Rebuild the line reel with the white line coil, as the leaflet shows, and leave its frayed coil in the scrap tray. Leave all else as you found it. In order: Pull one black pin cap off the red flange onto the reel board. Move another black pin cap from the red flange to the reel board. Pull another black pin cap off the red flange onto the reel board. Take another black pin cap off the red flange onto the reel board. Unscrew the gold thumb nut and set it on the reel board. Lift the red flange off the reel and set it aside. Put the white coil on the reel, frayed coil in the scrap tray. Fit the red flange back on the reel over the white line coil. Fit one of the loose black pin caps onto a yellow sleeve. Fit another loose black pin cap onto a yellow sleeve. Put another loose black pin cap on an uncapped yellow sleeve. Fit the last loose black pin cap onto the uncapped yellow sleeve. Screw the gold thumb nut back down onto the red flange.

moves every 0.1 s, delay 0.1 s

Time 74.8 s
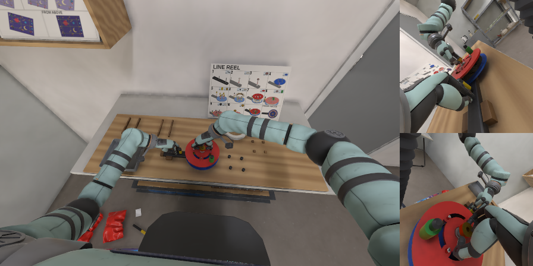C552 R503645338500600500400500499017t514518590i514558591m505536562e581580299 L470655340528596506406529483000t512460602i519458606m504459603e416617267

Ri499500500
Rt500502500i500500501
R499500501500499500500t501504500i500501501
R499501502500498500500t501505500
R499501502500498500500t500501500i500499500
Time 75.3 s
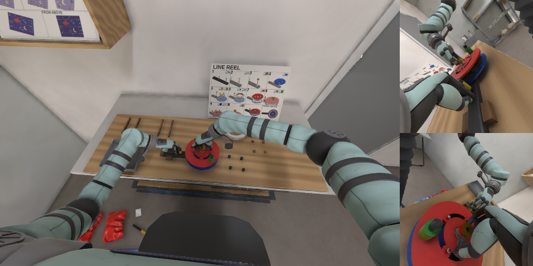C552 R503645338500600500400500499015t514519590i514558591m505536562e581580299 L470655340528596506406529483000t512460602i519458606m504459603e416617267

R499500501500498500500t500503499i501496499m500500499
R499500501499497500500t500505498i501494498m500500497
R499500501499494500500t500507498i501494498
R499499501500486500500t500507498i501493498m500500497
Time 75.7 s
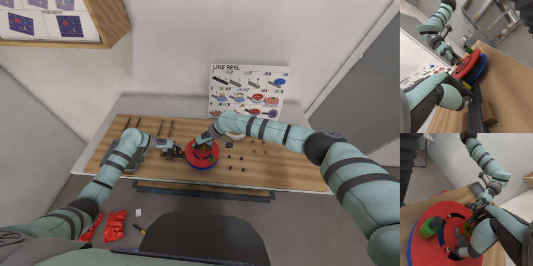C552 R503645338500600500400500495013t515520590i515556591m505536561e580580299 L470655340528596506406529483000t512460602i519458606m504459603e416617267

R499498500500477500500t500507498m500500497
R498498500500473500500t500507498
R498498501500473500500i501493497m500500497
R499498500500475499500
